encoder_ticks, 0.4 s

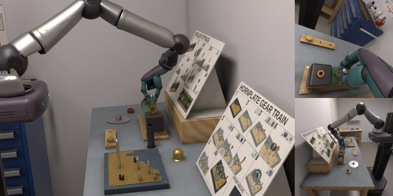R joints -29 63 -36 64 -133 -99 17, 537 150 141, 0 -1 -100, -90 43 0, 5, tips 14 36 124, 24 56 126, 6 57 125, -10 40 61, -21 39 55. Torso joints 814. Base. Camera 416 -1392 584, 6 96 -27, 99 -8 -6
1715,2768,1634,2774,537,926,2237,5,14,36,124,24,56,126,6,57,125,-10,40,61,-21,39,55,814,0,0,2048

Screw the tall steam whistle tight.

1693,2648,1591,3069,845,1206,2594,0,17,46,121,22,51,123,6,51,123,-10,42,57,-21,40,52,814,0,0,2048
